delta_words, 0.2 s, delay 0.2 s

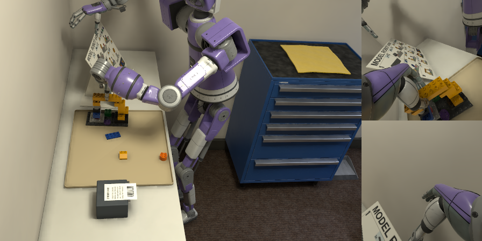R -356 784 1610, -35 92 -19, -82 -39 -42, 96, tips 15 -12 123, 21 106 124, 4 106 125, -13 107 122. L -223 986 1388, 0 100 0, 8 0 -100, 27, tips 15 -25 125, 24 -67 125, 7 -67 125, -10 -43 55. Base. Camera 1990, 7 62 78, 99 -11 0

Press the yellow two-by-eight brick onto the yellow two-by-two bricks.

R right 0t500500500r500500500 L left 1 down 7 near 1 ccw 1 close 15t502485497i499507498m499507497r500500501 B500500500
